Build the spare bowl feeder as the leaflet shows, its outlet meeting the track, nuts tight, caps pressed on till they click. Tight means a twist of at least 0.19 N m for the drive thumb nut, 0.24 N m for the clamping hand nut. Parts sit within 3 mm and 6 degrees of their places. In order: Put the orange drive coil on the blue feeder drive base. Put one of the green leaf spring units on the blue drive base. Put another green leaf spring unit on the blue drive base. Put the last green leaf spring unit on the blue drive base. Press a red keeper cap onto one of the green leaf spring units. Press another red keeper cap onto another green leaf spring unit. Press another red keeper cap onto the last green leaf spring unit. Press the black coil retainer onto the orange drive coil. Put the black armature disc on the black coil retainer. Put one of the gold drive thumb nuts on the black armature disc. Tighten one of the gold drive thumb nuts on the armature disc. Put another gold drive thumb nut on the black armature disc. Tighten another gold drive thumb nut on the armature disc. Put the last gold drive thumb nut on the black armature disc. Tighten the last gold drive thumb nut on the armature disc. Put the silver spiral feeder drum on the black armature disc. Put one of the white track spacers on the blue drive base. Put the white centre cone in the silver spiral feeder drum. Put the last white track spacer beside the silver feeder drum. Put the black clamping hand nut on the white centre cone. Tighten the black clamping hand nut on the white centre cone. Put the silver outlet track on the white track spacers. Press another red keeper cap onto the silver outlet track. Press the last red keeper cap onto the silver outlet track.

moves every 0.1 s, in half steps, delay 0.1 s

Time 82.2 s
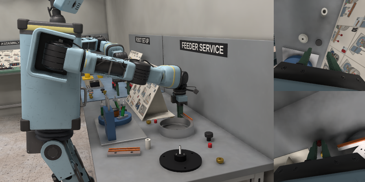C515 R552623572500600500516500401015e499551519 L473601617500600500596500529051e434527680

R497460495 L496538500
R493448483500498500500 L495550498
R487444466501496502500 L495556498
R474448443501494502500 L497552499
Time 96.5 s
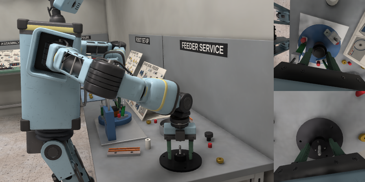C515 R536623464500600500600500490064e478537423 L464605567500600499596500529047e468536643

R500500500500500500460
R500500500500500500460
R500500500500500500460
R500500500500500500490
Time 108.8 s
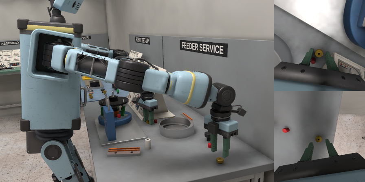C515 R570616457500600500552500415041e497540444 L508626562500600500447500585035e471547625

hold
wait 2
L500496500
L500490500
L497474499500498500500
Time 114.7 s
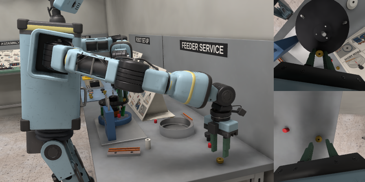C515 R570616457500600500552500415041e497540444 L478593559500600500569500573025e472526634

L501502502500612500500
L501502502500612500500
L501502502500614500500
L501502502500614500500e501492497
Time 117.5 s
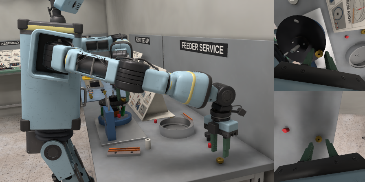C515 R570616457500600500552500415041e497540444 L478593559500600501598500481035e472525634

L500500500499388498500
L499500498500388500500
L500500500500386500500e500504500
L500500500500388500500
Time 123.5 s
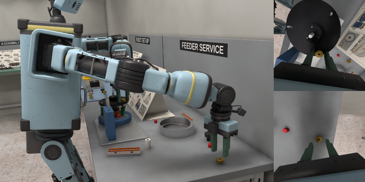C515 R570616457500600500552500415041e497540444 L478593559500600500581500559035e472526634

L500500500500388500500e499504498
L500500500500388500500
L500500500502388499500
L500502500500388500500
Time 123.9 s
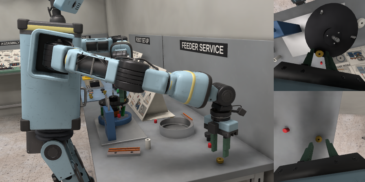C515 R570615457501600500552500415041e497540444 L478593559500600501510499600035e472527634

L500500500499388498500e500506500
L500500500499388498500
L500500500502388499500
L500500500500402500465
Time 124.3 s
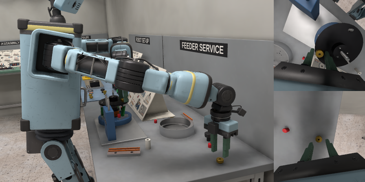C515 R570616457500600500552500415041e497540444 L478593559501600501433500574035e472529634

L500500500500480500500
L500500500500564500500e500488500
L500500500500604500500
L500500500500612500500
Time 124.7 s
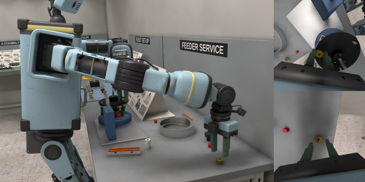C515 R570616457500600500552500415041e497540444 L478593559500600501421500561025e472530634

L500500500501612502500
L500500500501612502500e502488499
L500500500500612500500
L500500500500612500500
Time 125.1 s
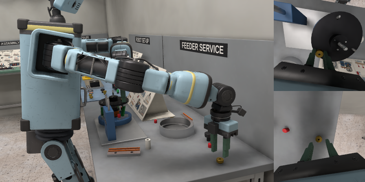C515 R570616457500600500552500415041e497540444 L478593559500600501492499600025e472528634

L500500500501614502500
L500500500501614502500e501488497
L501500502500614500500
L501500502500612500500
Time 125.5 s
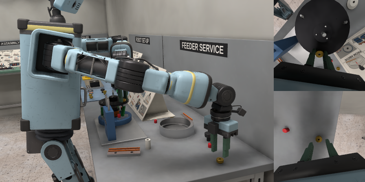C515 R570616457500600500552500415041e497540444 L478594559500600500569500572025e472527634

L501500502500612500500
L500500500502612499500e503488496
L500500500502612499500
L500500500500612500500
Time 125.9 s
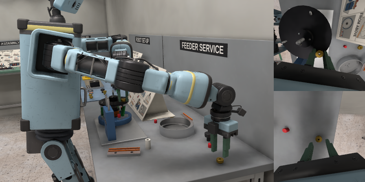C515 R570616457500600500552500415041e497540444 L478594559500600500600500498025e472525634

L501500502500612500500
L501500502500612500500e501492497
L500500500501614502500
L500500500501612502500
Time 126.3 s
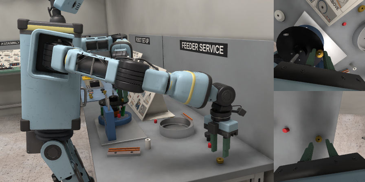C515 R570616457500600500552500415041e497540444 L478594559500600500566500424025e472524634

L500500500500612500500e499494498
L501500502500614500500
L501500502500612500500
L500500500501612502500e501494497
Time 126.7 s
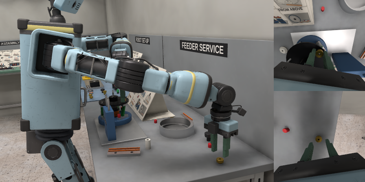C515 R570615457501600500552500415041e497540444 L478594559500600501488501401025e472523634

L500500500501612502500
L502500499500598500510
L500500500500520500500
L500500500500436500500e500498500
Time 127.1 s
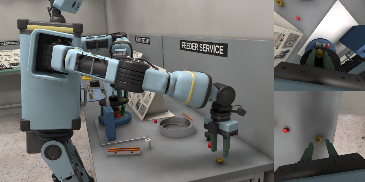C515 R570616457500600500552500415041e497540444 L478594559500600501421500439025e472522633

L500500500500396500500
L500500500500388500500
L500502500500386500500
L500500500501388497500e500500500
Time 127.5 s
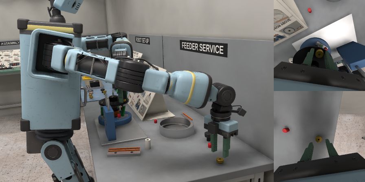C515 R570616457500600500552500415041e497540444 L478594559499600501471500404035e472523633

L500500500501388497500
L500500500500388500500
L500500500500388500500
L500500500500388500500e502500499
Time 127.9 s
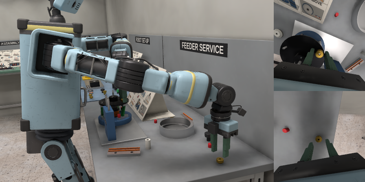C515 R570616457500600500552500415041e497540444 L478594559500600500551500414035e472524634

L500500500500388500500
L500500500500386500500
L500500500502386499500
L500500500502388499500
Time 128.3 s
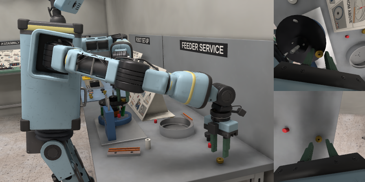C515 R570616457500600500552500415041e497540444 L478594559500600500598500480035e472525634

L500500500499388498500e500502500
L500500500499388498500
L500500500500388500500
L502500499500388500500
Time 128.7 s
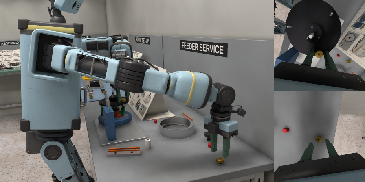C515 R570616457500600500552500415041e497540444 L478594559501600500580499559035e472526634

L500500500500388500500e497504499
L500500500500388500500
L500500500499388498500
L500502500500388500500
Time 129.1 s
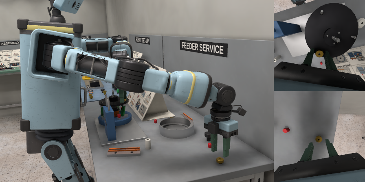C515 R570615457501600500552500415041e496540444 L478593559500600501510499600035e472527634

L500500500500388500500e502506499
L500500500502388499500
L498500501502388499500
L500498500499394498500
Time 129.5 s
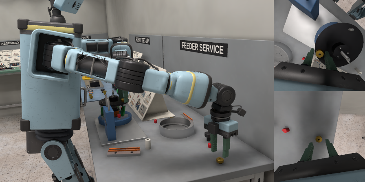C515 R570616457500600500552500415041e497540444 L478594559500600501433499574035e472529634

L500500500499434498500
L500500500500476500500
hold
hold
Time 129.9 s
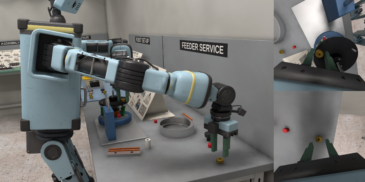C515 R570616457500600500552500415041e497540444 L478594559500600501405500532035e471531634

L500500500500544500465e500490500
L500502500500590500500
L500500500500608500500
L500502500500606500500
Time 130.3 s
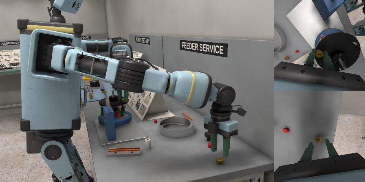C515 R570615457501600500552500415041e497540444 L478594559500600501421500561025e472530634

L500502500501608502500e502488499
L500502500501608502500
L500502500501608502500
L500502500501608502500e502490499
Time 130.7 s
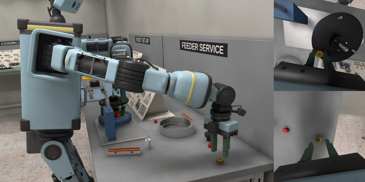C515 R570616457500600500552500415041e497540444 L478594559501600501488500599025e472528634

L500502500500608500500
L498502501500610500500
L501502502500608500500
L501502502503608501500e501490497
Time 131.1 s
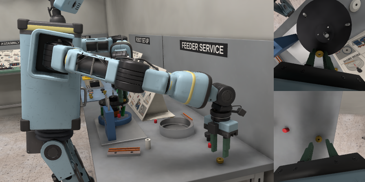C515 R570616457500600500552500415041e497540444 L478594559500600500563500577025e472527634

L501502502503608501500
L500502500500608500500
L500502500500606500500e502492499
L501502502500608500500
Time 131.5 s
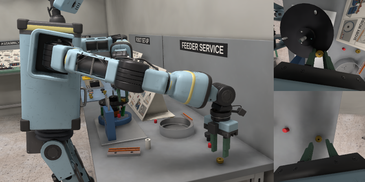C515 R570616457500600500552500415041e497540444 L478594559500600500600500509025e472526634

L501502502501608502500
L501502502501608502500
L501502502500608500500e500492496
L501502502500606500500
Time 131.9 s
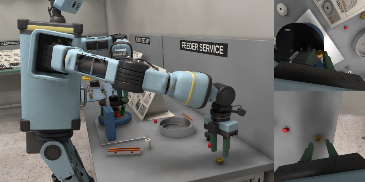C515 R570616457500600500552500415041e497540444 L478594559500600500576500434025e472524634

L503502501500596500500
L503502501500582500500
L503502501500576500500
L500502500500572500500
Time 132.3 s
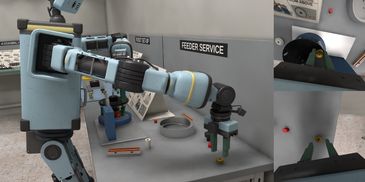C515 R570616457500600500552500415041e497540444 L478594559500600500516500401025e472523634

L500502500500550500500
L500500500500524500500e500492496
L500500500500510500500
L500500500500508500500
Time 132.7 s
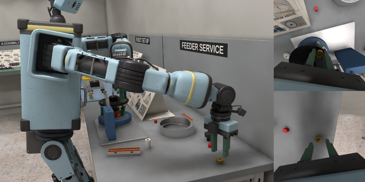C515 R570616457500600500552500415041e497540444 L478594559500600500479500402025e472523634

L500500500500508500500
L500500500500508500500
L500500500500514500500
L500500500500520500500
